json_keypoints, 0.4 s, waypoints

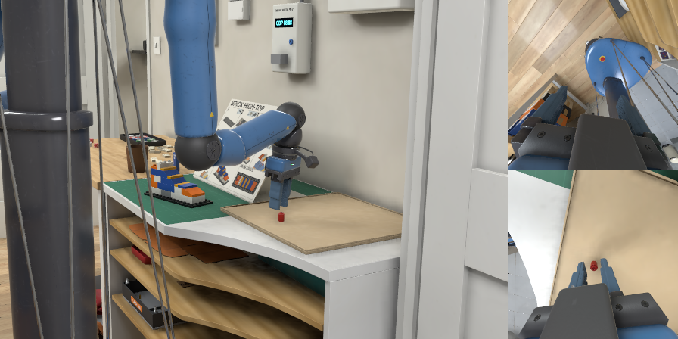R 396 -299 55, 3 12 -99, 98 -21 0, 28. L 134 225 100, -9 -1 -100, 0 -100 1, 94. Base. Camera -1097 -796 451, 92 35 -19, 36 -93 1
{"right": {"points": [392.7, -314.0, 173.7, 372.4, -294.4, 54.6, 419.4, -304.6, 54.7]}, "left": {"points": [144.8, 226.8, 219.3, 134.4, 168.0, 100.6, 134.4, 282.0, 98.9]}, "base": [0.0, 0.0, 0.000]}

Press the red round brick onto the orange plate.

{"right": {"points": [392.3, -313.8, 164.0, 372.0, -294.5, 44.9, 418.9, -304.7, 44.9]}, "left": {"points": [144.8, 226.8, 219.2, 134.4, 168.1, 100.5, 134.4, 282.0, 98.9]}, "base": [-0.1, 0.0, 0.000]}
